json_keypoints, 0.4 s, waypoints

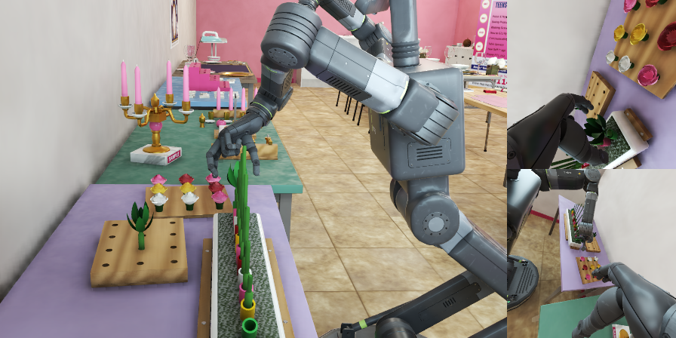R 291 -330 396, 0 0 -100, 50 86 0, 96, tips 15 -12 123, 21 106 124, 4 106 125, -13 107 122, -28 104 102. L 454 124 149, -10 59 -80, -99 -12 3, 81, tips 15 2 125, 24 -95 126, 7 -95 126, -10 -40 66, -22 -40 58. Base. Camera 385 1259 501, 2 -96 -29, -100 -3 3
{"right": {"points": [290.7, -329.9, 516.3, 261.5, -380.0, 396.4, 319.9, -279.8, 396.3], "thumb": [14.9, -12.0, 123.1], "index": [21.1, 105.6, 124.2], "middle": [4.0, 106.3, 125.3], "ring": [-12.5, 106.7, 121.6], "little": [-28.2, 104.3, 102.2]}, "left": {"points": [465.4, 53.2, 245.4, 403.6, 117.4, 150.4, 504.2, 129.9, 147.5], "thumb": [14.9, 1.6, 124.6], "index": [24.1, -94.9, 125.5], "middle": [6.7, -94.9, 125.8], "ring": [-9.9, -39.8, 65.6], "little": [-21.9, -39.9, 58.4]}, "base": [0.0, 0.0, 0.000]}

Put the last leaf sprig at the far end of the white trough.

{"right": {"points": [291.2, -329.8, 516.3, 262.0, -380.1, 396.3, 320.4, -279.8, 396.2]}, "left": {"points": [469.9, 37.4, 275.8, 408.7, 101.5, 180.5, 508.8, 113.9, 177.9], "thumb": [15.0, 1.7, 124.6], "index": [24.0, -94.0, 125.3], "middle": [6.7, -95.2, 125.8], "ring": [-9.9, -39.8, 65.7], "little": [-21.4, -39.1, 59.1]}, "base": [-0.2, 1.0, 0.001]}
